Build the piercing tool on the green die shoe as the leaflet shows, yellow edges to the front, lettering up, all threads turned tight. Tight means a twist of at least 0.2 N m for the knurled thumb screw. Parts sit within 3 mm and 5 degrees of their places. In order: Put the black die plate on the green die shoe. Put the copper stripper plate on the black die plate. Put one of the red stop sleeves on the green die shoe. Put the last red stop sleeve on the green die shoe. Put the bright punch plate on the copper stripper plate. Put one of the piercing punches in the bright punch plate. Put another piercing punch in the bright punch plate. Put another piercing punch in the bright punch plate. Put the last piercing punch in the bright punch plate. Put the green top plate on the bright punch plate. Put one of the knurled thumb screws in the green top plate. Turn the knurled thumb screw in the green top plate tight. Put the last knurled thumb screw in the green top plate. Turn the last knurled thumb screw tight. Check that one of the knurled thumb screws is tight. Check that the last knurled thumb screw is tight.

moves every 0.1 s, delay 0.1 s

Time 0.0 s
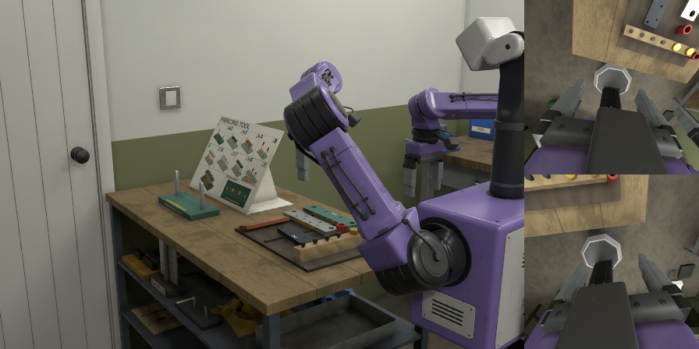C514 R601608607500600500579500561094e685559609 L534589580500600500579500562094e524542497

hold
R500497500 L500497500
R500491500e500491500 L500491500e500491500
R500482500e500482500 L500482500e500482500
R500473500e500474500 L500472500e501474500
R500467499e500470499 L500467499e502471500
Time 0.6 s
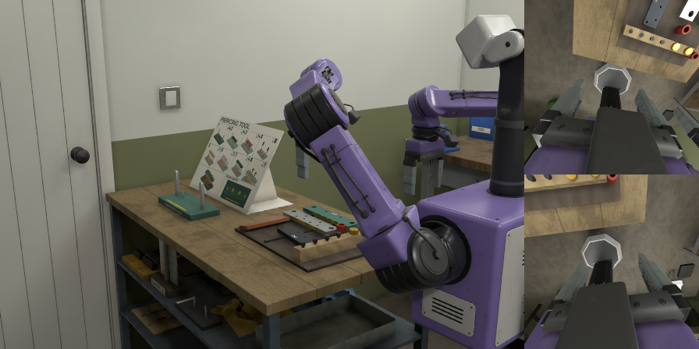C514 R601606607500600500579500561094e685557608 L534587580500600500579500562094e524540497

R500467499e500470498 L500467499e502470500
R500469500e500470499 L500469500e501471500
R500471500e500471500 L500471500e500471500
R500472500e500471500 L500472500e499471500
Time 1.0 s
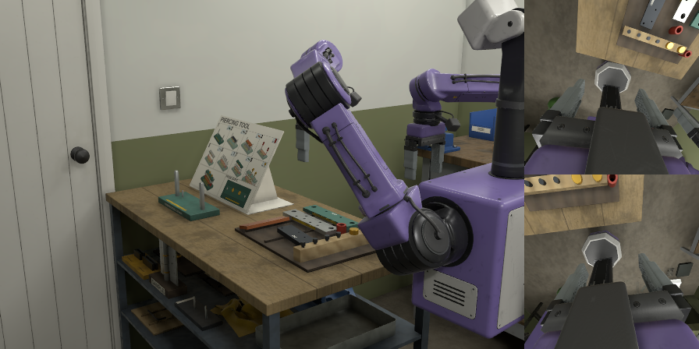C514 R601596607500600500579500561094e685547608 L534577580500600500579500562094e525530497

R500476500e500473502 L500477500e498472500
R500484500e500481502 L500484500e498479500
L500492500
L500497500
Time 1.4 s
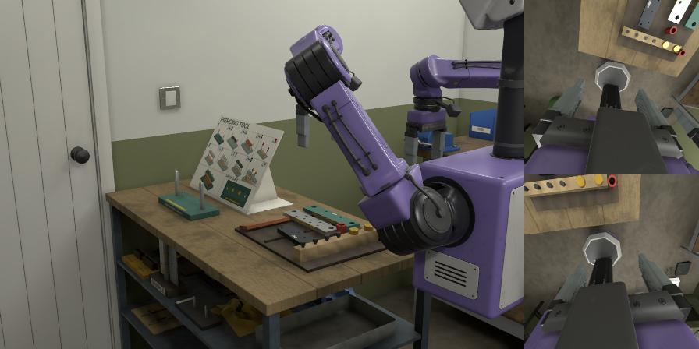C514 R601588607500600500579500561094e685539608 L534569580500600500579500562094e524522497

hold
hold
hold
hold
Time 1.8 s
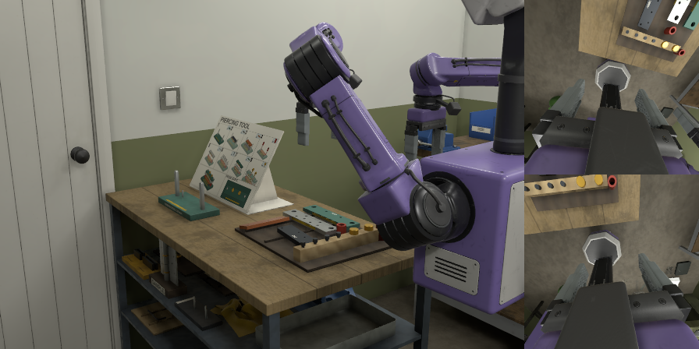C514 R601587607500600500579500561094e685538609 L534569580500600500579500562094e524521497

B500500504
B500500512
B500500523
R499500499 B500500534
L498500498 B500500544
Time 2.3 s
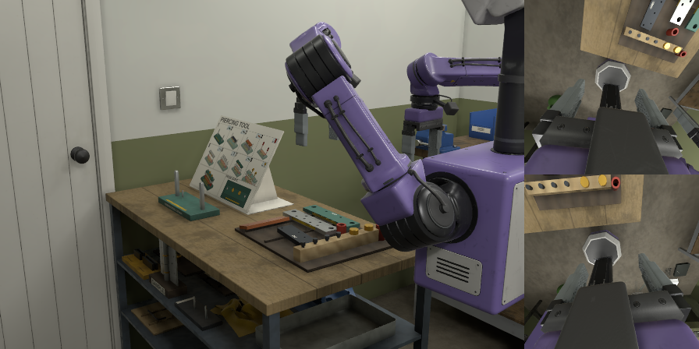C514 R598587606500600500577500564094e682538611 L532569577500600500577500564094e524521494

B500500553
R499500499 B500500560
B500500567
B500500572
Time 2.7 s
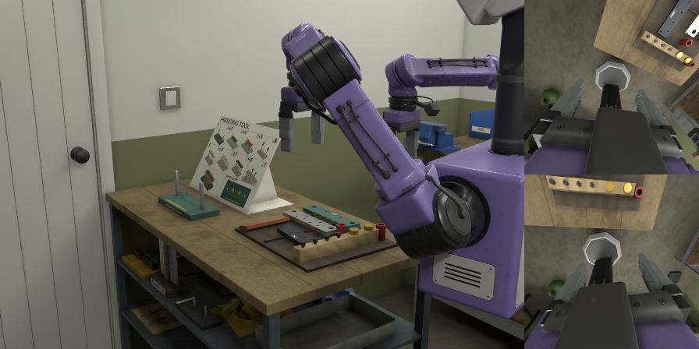C514 R583587601500600500567500575094e665538618 L521569563500600500566500575094e527521479

R499499499 B500500577
B500500580
B500500583
L500500499 B500500583
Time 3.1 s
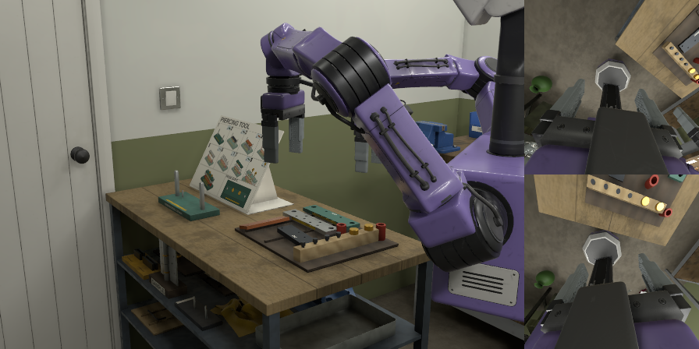C514 R562587590500600500548500587094e638538625 L510569539500600500548500588094e534521458

B500500582
B500500579
B500500575
B500500570
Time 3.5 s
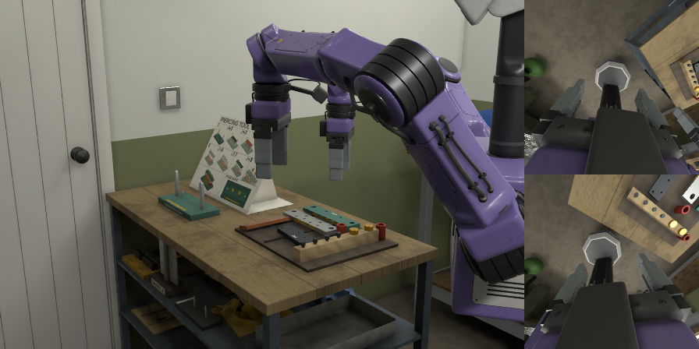C514 R543587573500600500526500597094e609538625 L505569511500600500526500597094e547521439

B500500564
B500500557
R501500501 B500500548
B500500539
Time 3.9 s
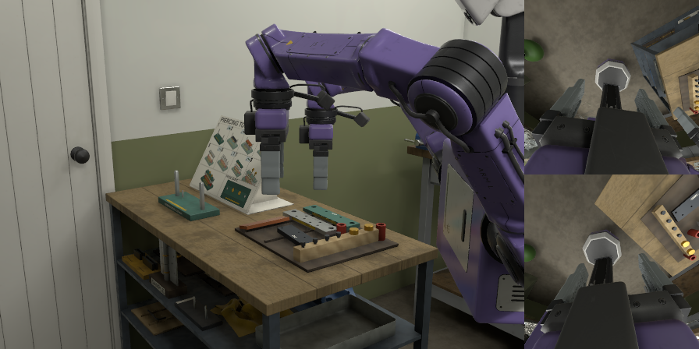C514 R532587558500600500509500600094e585538620 L505569490500600500509500600094e561521425

L500499501 B500500529
L500499502 B500500519
B500500509
R500500502 L500500502 B505500507
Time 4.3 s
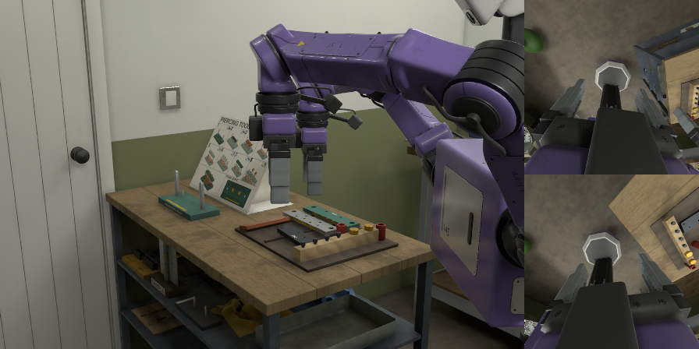C514 R526587548500600500498500600094e575538616 L507569478500600500498500600094e568521420

B514500516
B525501531
R495502498 L495502498 B535501545
B544502554
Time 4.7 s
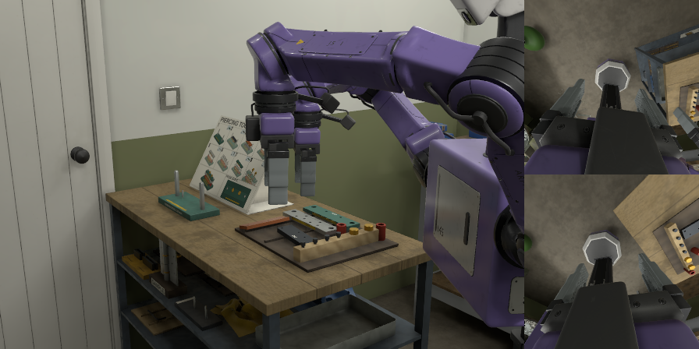C514 R520587544499600499493500600094e564538614 L505568473499600500493500600094e567521418

L497502496 B551503564
R499500498 B556504572
B560504575
B561504575
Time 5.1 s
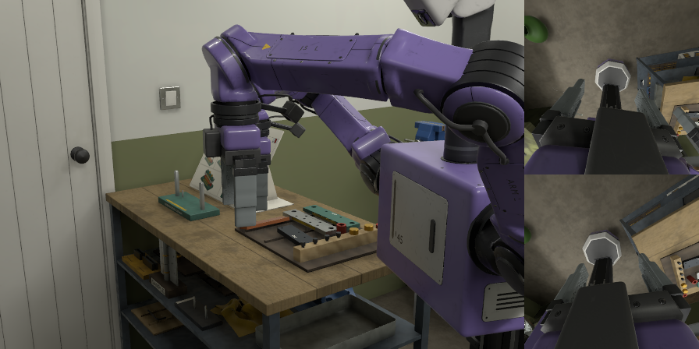C514 R492587522500600500475500597094e524538599 L491569449500600500475500597094e563521407

L500500498 B561504576
B558504573
B554504567
B547503558
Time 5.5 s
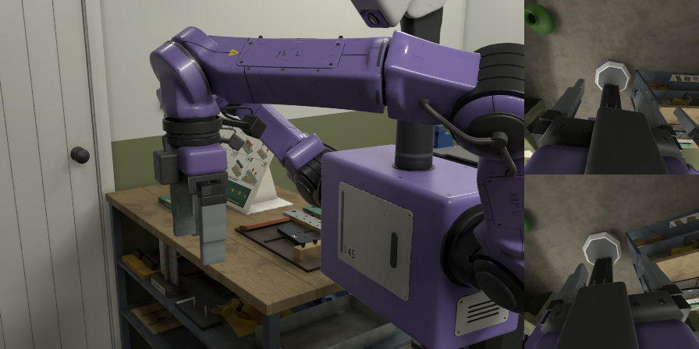C514 R466587489500600500454500589094e480538571 L480569417500600500454500589094e561521392

B538502547
B529501535
L502498504 B519501523
hold
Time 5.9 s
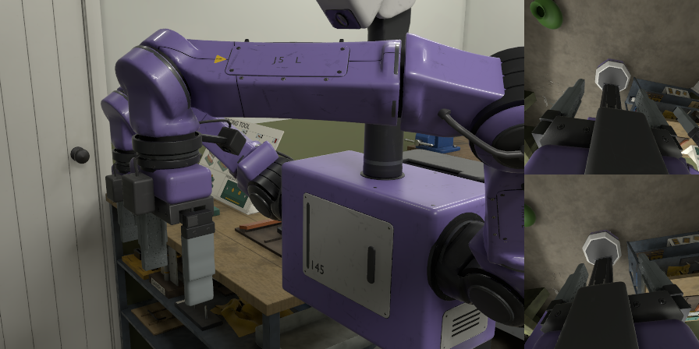C514 R453587463500600500441500581094e455538548 L477569395500600500441500581094e561521383

R502499504 L501499504 B503501499
B505501492
L500499502 B511501486
B516500480
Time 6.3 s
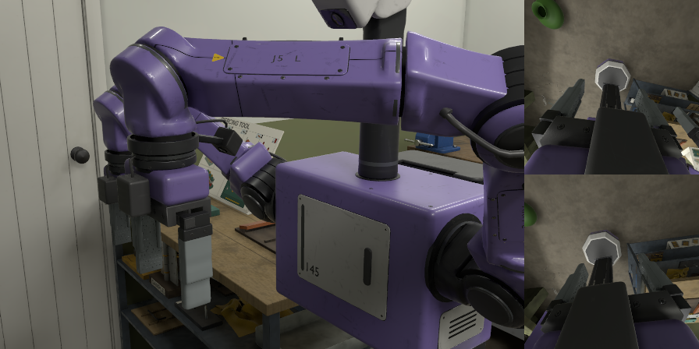C514 R452587462500600500441500581094e451538545 L477568394500600500441500580094e559521381

B521500473
L497501499 B525500467
B530500461
B534499455
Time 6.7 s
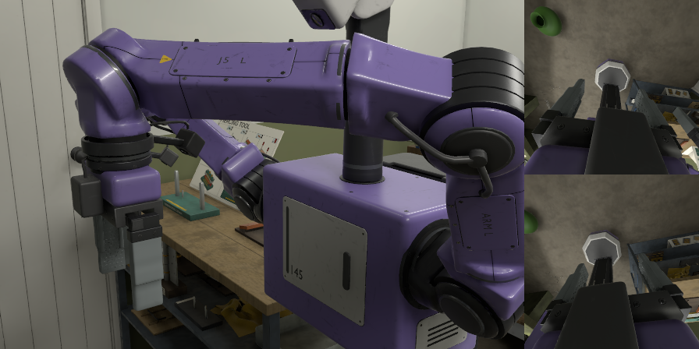C514 R443587464500600500446500584094e449538548 L463569394500600500446500584094e545521377

R499500501 B538499449
L497501500 B542498444
B546497439
B550497435
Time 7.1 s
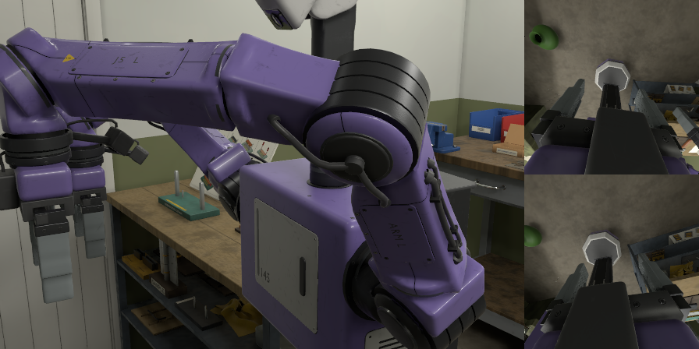C514 R429587471500600500458500591094e446538553 L440568399500600500458500591094e519521370

B553497433
B556496429
B559495424
B562495422
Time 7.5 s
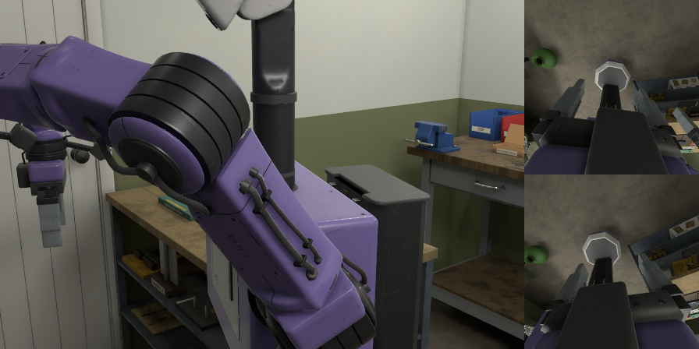C514 R411587483500600500476500597094e443538561 L408568411500600500476500597094e480521368

B564495421
B566494419
B568494417
R501500502 B570494416
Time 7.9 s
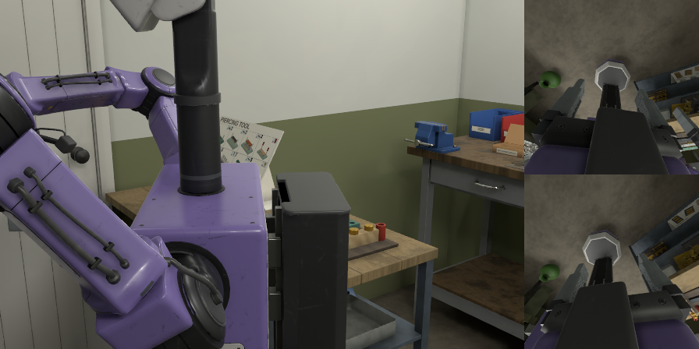C514 R395587500500600500496500600094e442538571 L377569430500600500496500600094e432521375

L500500502 B571494416
B572493414
B572493413
B572493414
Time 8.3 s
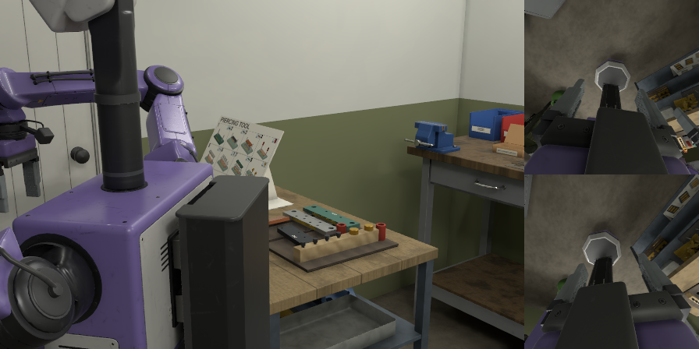C514 R378587529500600500525500597094e443538582 L340569467500600500525500597094e384521396

B572494416
B572494416
B571494415
B570493415
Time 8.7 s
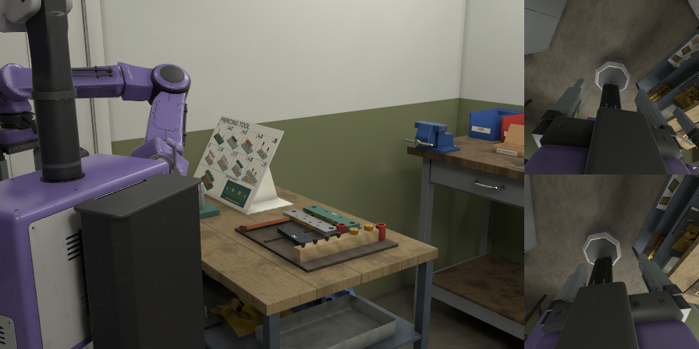C514 R370587559500600500549500587094e447538593 L318569508500600500549500587094e341521428

B568494417
B566494421
B565494423
B563494425
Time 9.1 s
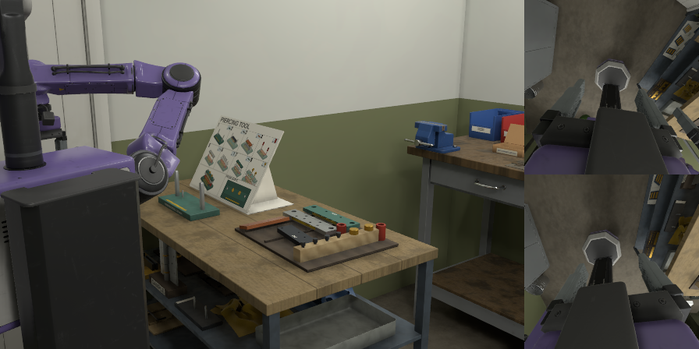C514 R370587589500600500569500572094e453538602 L307569552500600500569500572094e310521469

B560495430
B557495434
B554496438
R501499499 B551496442
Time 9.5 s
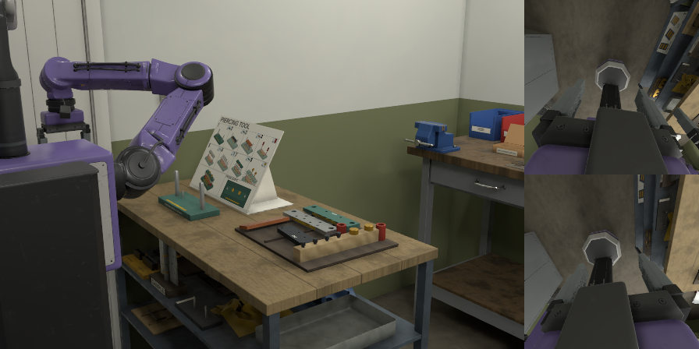C514 R377587614500600500584500555094e461538609 L307569593500600500583500555094e291521511

L501499498 B547497447
B544497452
R500500499 B540498457
B536498462
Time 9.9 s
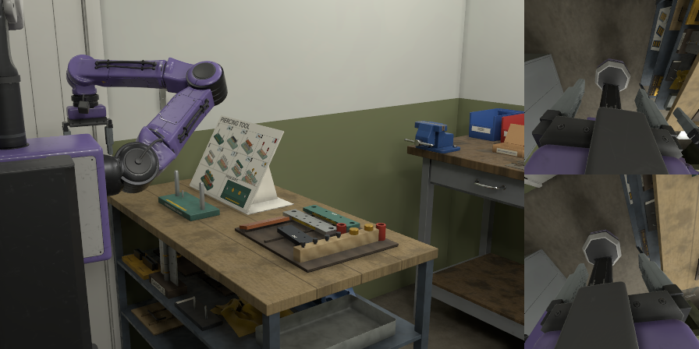C514 R386587633500600500592500539094e467538613 L313569624500600500592500539094e283521546

R500500499 B531498467
L500499498 B527499473
B523499479
B518499484
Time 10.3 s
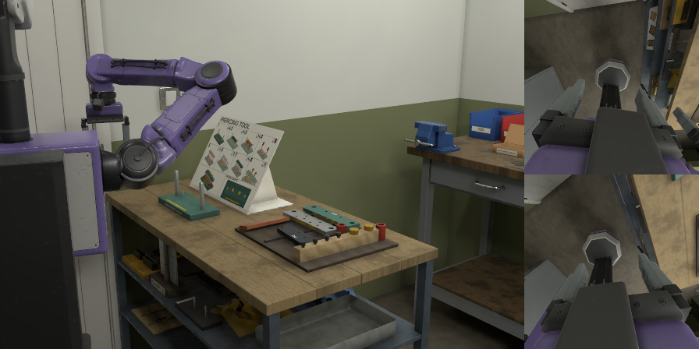C514 R394587644500600500596500528094e472538615 L321569645500600500596500528094e281521570

R498499499 L498500498 B513500488
B509500492
hold
hold
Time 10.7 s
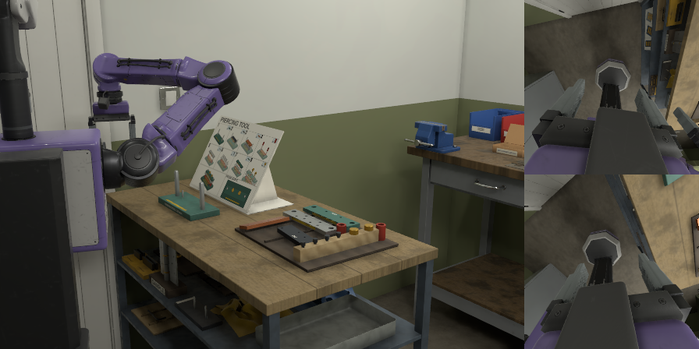C514 R396587650500600500597500524094e473538617 L323569653500600500597500524094e281521580

hold
hold
hold
hold
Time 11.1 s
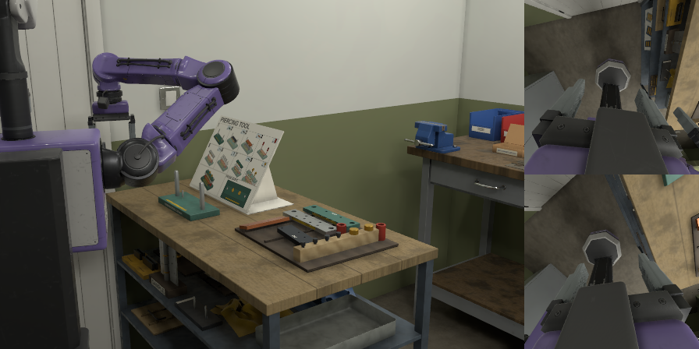C514 R396587649500600500597500524094e473538617 L323568652500600500597500524094e281521580

L500500501
hold
hold
B500500498
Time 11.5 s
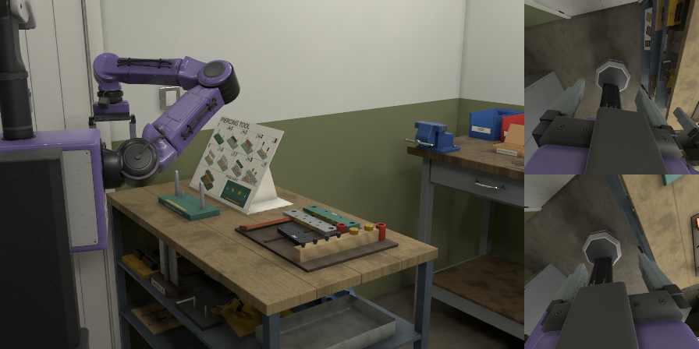C514 R396587649500600500597500524094e473538617 L323569653500600500597500524094e281521581

B500500486
L500500500 B500500468
R502500500 L502500500 B500500451
B500500444
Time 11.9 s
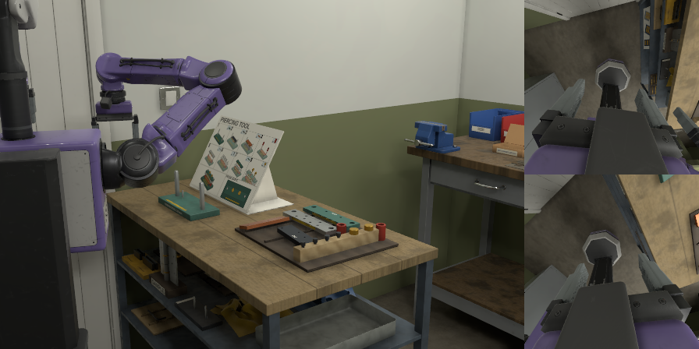C514 R400587648500600500598500520094e476538612 L327569655500600500598500520094e282521584

B500500445
B500500456
B500500474
B503500489
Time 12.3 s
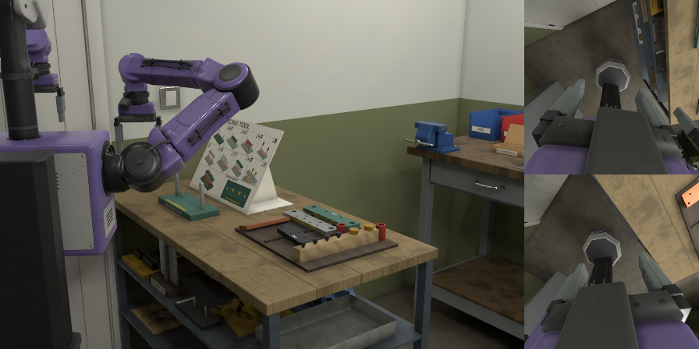C514 R417587643500600500600500504094e485538596 L346569660500600500600500505094e289521598

R497500500 L496500500 B513500490
B528500480
L502502505 B542499471
B552499463
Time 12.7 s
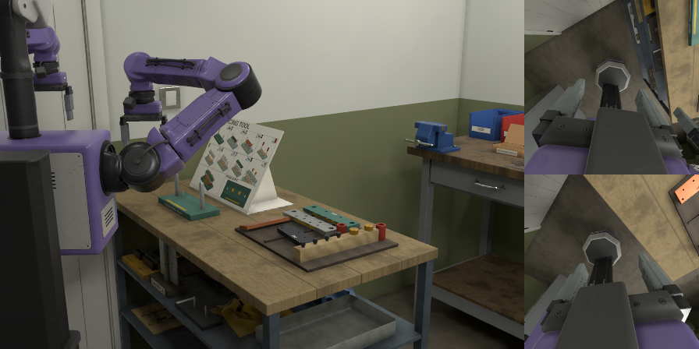C514 R419586643500600501600500500094e488538595 L349568663500600501600500500094e292521608

B559498457
B561498455
L500499498 B558498456
B550499461
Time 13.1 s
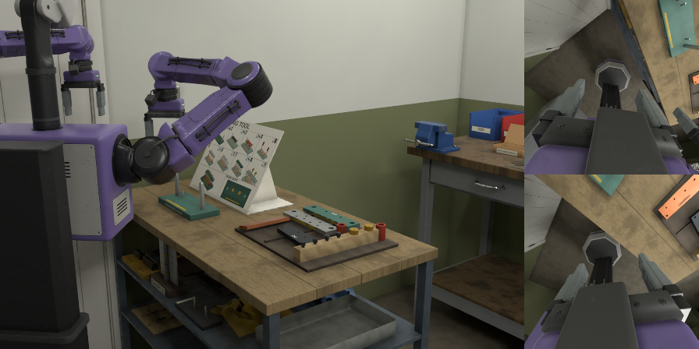C514 R434587663500600500599500487094e494538604 L368569693500600500599500487094e301521641

B540499468
B526500478
B512500490
hold
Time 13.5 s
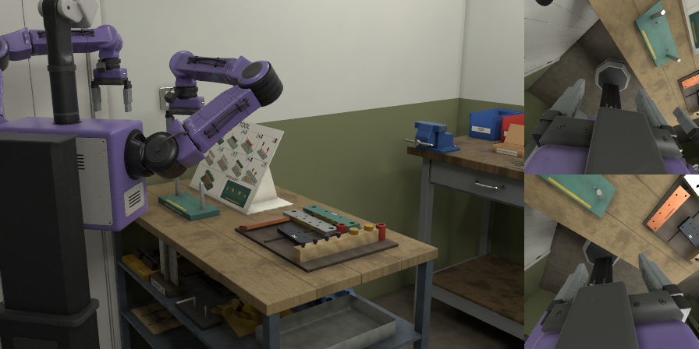C514 R446588675500600500597500477094e499538610 L382569711500600499597500478094e311520665

R497497496 L496497495
hold
hold
hold
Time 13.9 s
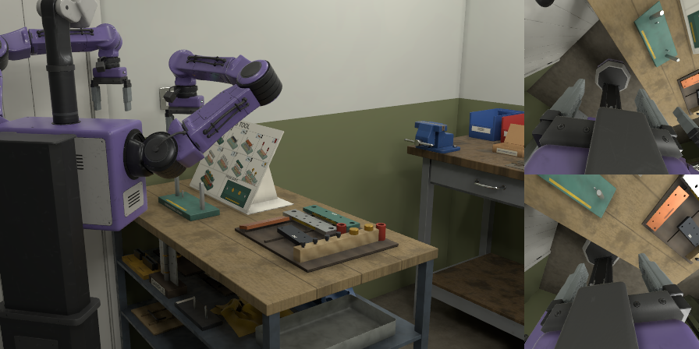C514 R445587674500600500597500477094e499538611 L381568710500600500597500478094e311520665

hold
L499500499
hold
hold
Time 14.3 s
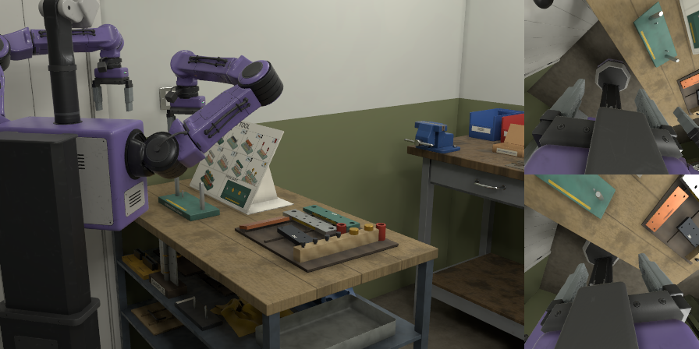C514 R445587675500600500597500477094e499538610 L382569711500600500597500477094e311520666

hold
hold
R510505495500497500468
R521511490501494500500
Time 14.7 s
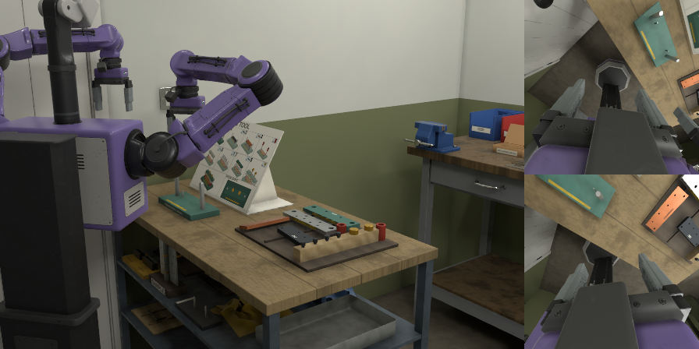C514 R446587675500600500597500477094e499538610 L382569711500600500597500477094e311521666

R539521482501489500500
R554529475501485501500
R565535470501482501500
R570537468501481501500
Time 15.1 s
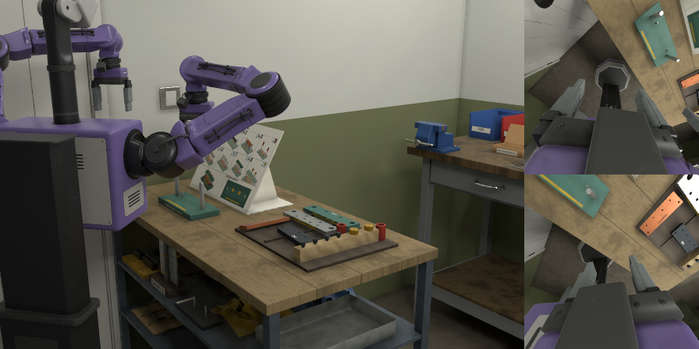C514 R455592670499600501599501486062e506547603 L382569710500600500597500477094e311521666

R571539467501480500500
R571539466501480499500e507595450
R571540466501479499500e495589450
R573540466501480499500e485575451
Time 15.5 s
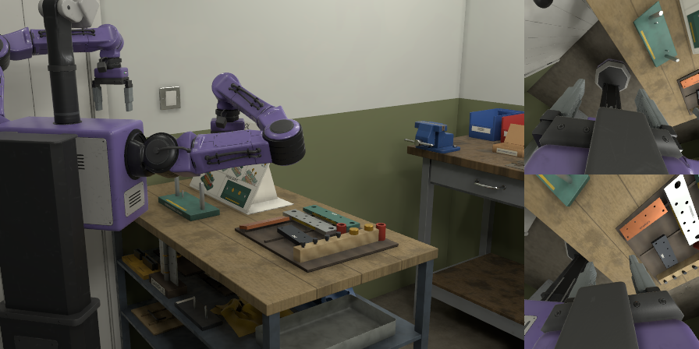C514 R477604660497600503600503507062e513574587 L382569710500600500597500477094e311520666

R574540466501480498500e479558451
R575540465501481498500e475544453
R574541464501480498500e474534458
R572544465501481498500e475529465
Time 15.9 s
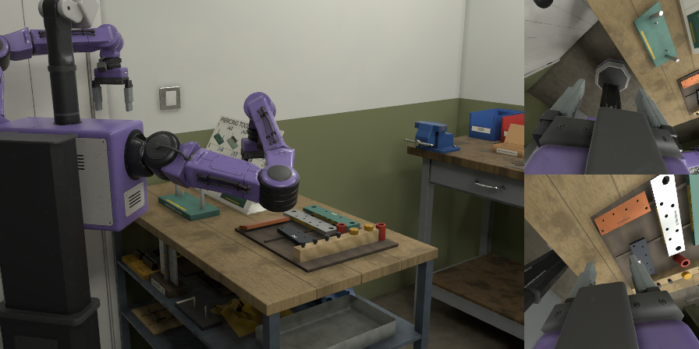C514 R499616651496600505596502529062e508596572 L382569710500600500597500477094e311521666

R563553469501483498500e475532474
R552560475501486499500e474539484
R534559483500491499500e476540493
R519550490
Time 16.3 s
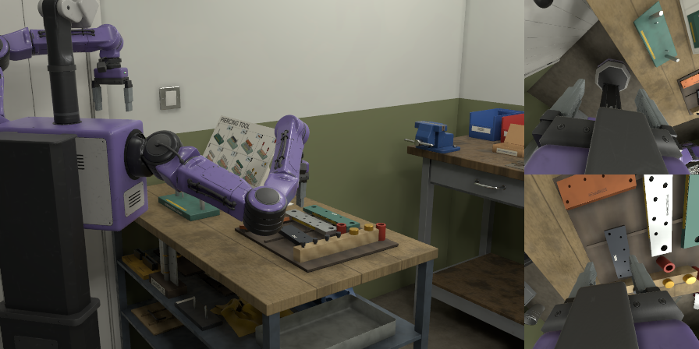C514 R520631641496600506588501547062e500606563 L382569710500600500597500477094e311521666

R508533496
R503518499500499499500
hold
hold
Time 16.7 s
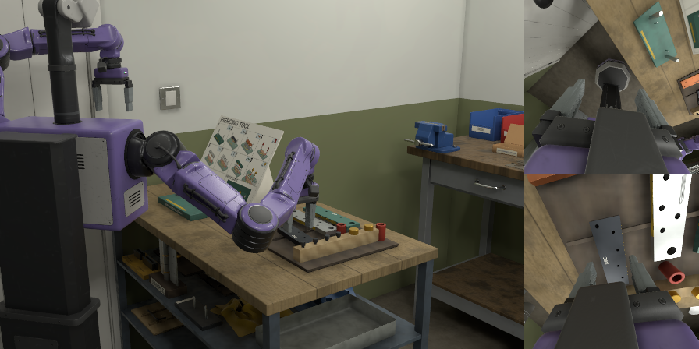C514 R525644639496600505586501550062e495615562 L382569710500600500597500477094e311520666

hold
hold
R500506501500499500497
R500512501501499500497e497504499
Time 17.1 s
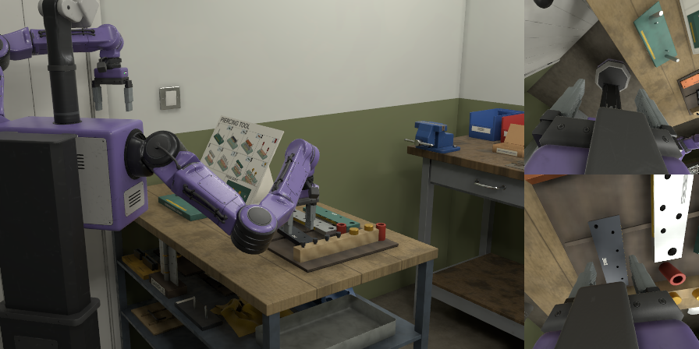C514 R525645639496600505586500551062e495615562 L382569710500600500597500477094e311520666

R500517502e496504498
R500517501e496503497
R500513501
hold
